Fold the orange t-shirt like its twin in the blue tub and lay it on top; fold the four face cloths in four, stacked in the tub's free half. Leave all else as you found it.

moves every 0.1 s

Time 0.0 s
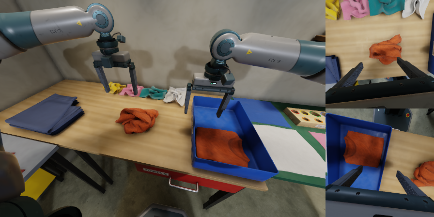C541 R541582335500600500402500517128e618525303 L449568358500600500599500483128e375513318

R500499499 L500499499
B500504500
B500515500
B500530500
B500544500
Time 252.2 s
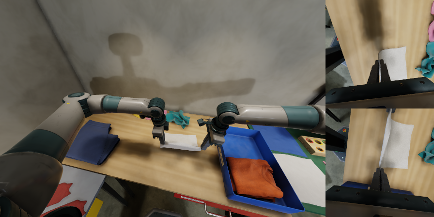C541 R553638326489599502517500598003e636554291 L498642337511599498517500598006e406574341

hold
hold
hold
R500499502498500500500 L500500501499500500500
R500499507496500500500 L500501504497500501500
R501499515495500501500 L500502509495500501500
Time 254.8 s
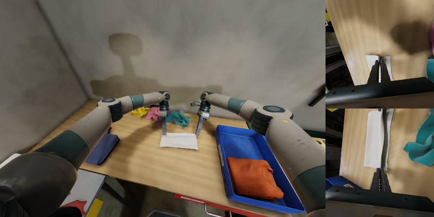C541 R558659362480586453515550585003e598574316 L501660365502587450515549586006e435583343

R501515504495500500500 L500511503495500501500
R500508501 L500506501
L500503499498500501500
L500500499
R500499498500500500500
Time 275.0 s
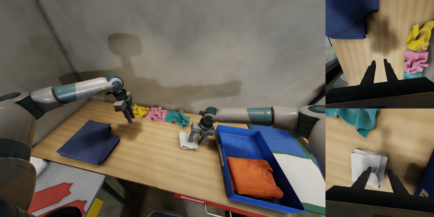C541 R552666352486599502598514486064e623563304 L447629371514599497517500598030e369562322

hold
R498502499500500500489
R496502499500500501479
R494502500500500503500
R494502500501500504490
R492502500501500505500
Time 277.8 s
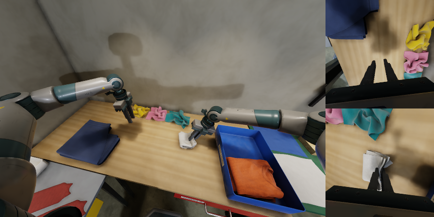C541 R545660353468595504594533487011e627566299 L447629370514599497517500598030e369562322

R497466501501500507500
R499466501501500506500
R501468501501500506500
R501472501501500506500
R501478501500500505500
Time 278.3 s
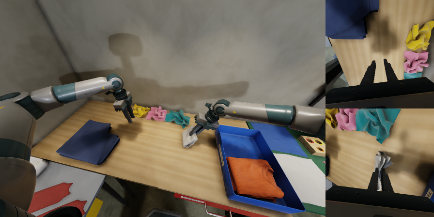C541 R545647354460592506591540487011e632560296 L447628370514599497517500598030e369562322

R500487500500500504500
hold
hold
hold
hold
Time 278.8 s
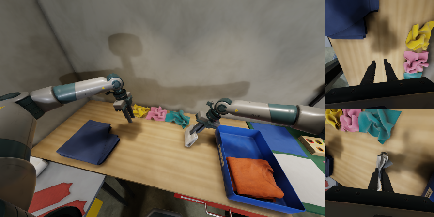C541 R545645354458591506590542487011e633560295 L447628370514599497517500598030e369562322

hold
hold
hold
hold
hold
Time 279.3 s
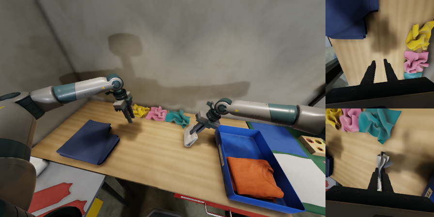C541 R545645354458591506590542487011e633560295 L447628370514599497517500598030e369562322

hold
hold
hold
hold
hold
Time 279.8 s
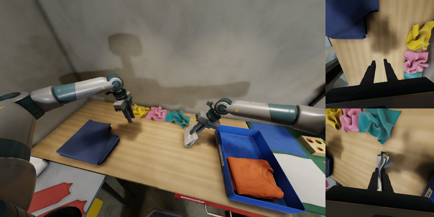C541 R545645354458591506590542487011e633560295 L447628370514599497517500598030e369562322

hold
R502492498
R504484498500500499500
R509470499
R512460499500501498500
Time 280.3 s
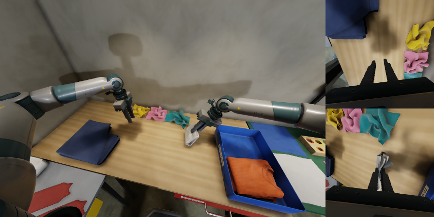C541 R546639354459591506590541487011e634558294 L447628370514599497517500598030e369562322

R516452499500501498500e507472493 Le503501502
R518450498499501498500
R520453498499500498500
R521460497499500498500
R522470497
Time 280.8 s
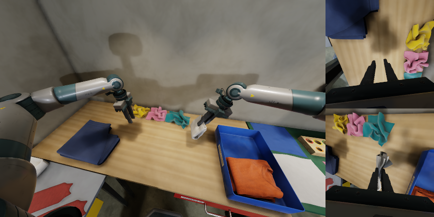C541 R554622354462592506591538486011e638548290 L447629370514599497517500598030e369563322

R524478497500501499500
R528484497
R531486496
R535488496
R537489496
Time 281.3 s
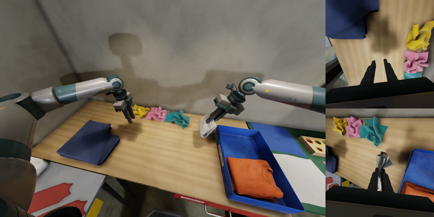C541 R565616353463593506591538485011e643546283 L447629370514599497517500598030e369563322

R540490496500501500500
R541491495
R541493494e512498481
R541494494
R540495495
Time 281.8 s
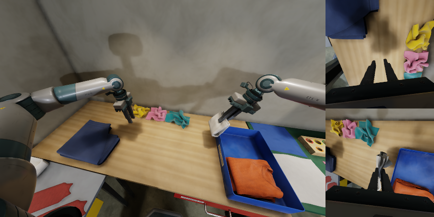C541 R581613351463593506591538485011e649545274 L447629370514599497517500598030e369562322

R539497494499501500500
R539501494
R539507494
R541514493500501500500
R542520493
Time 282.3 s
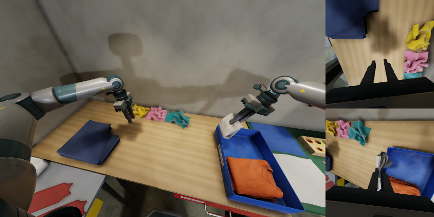C541 R597616349462592506591538483011e653547266 L447629370514599497517500598030e369562322

R543526493
R542529493500501499500
R539530493500502499500
R534527494e504509492
R527522495e504507494
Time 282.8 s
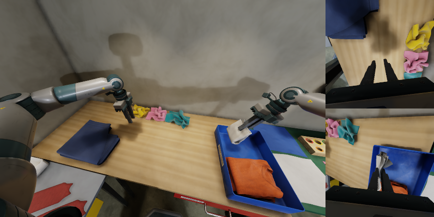C541 R613627347463593507591538482011e656552260 L447629370514599497517500598030e369563322

R519516496e501505497
R511509497e500504500
R505503498500501500500e500502501
R501500499
hold
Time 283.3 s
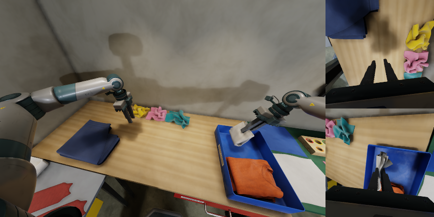C541 R617630346463593507591538481011e656553258 L447628370514599497517500598030e369562322

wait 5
R499499499
hold
hold
hold
R499504498
R499511497
R499521496
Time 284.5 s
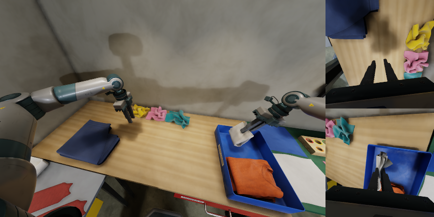C541 R617632346463593507591538481011e656553258 L447628371514599497517500598030e369562322

R500529496
R501534495
R502535496
R506533495
R511529496
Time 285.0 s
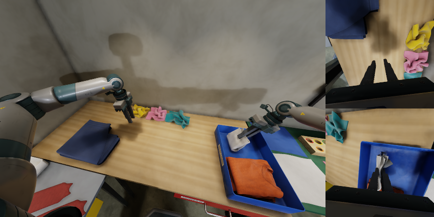C541 R617644345463593507591538481011e656559259 L447628371514599497517500598030e369562322

R517527495
R520526496
R519528496
R516529496e497511504
R511527497e496510507
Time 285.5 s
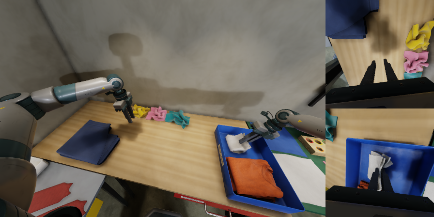C541 R624656343463593507591538481011e655563259 L447628371514599497517500598030e369562322

R508523497
R504514498
hold
R501502499
hold
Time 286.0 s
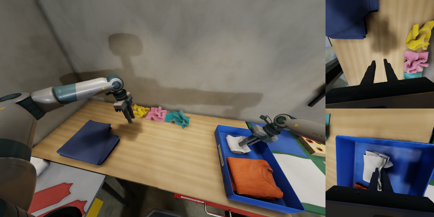C541 R626662343463593507591538481011e655566260 L447629371514599497517500598030e369563322

hold
hold
R502500498500500497510
R504500498499500493522
R507500497499500491500
R509499497498500490516
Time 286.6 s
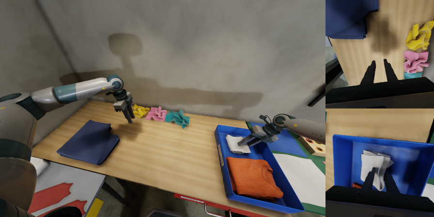C541 R628663343468594506592533481033e655565260 L447629371514599497517500598030e369563322

R512499497498500490500
R513499497498500490515
R513499497498500490500
R512498497498500490500
R510492497498500491500
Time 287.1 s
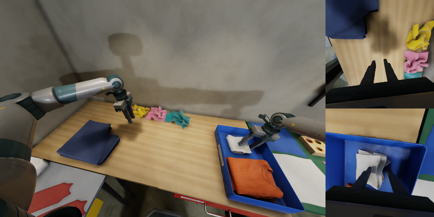C541 R633663342481598504596520480064e655562261 L447629371514599497517500598030e369562322

R509485497499500493500
R507475498499500494500
R505466499499499495494
R498461500499496495500
R491457501500492495494e499480505
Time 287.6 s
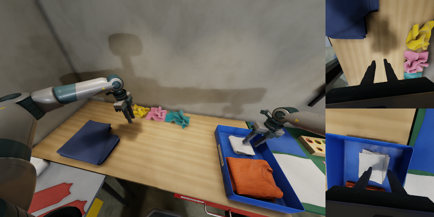C541 R635654341489599502598511481058e655558260 L447629370514599497517500598030e369562322

R480453503500489495500
R471451505500487495494
R465451507499487495500
R464454507499487495494
R468462507499487496500
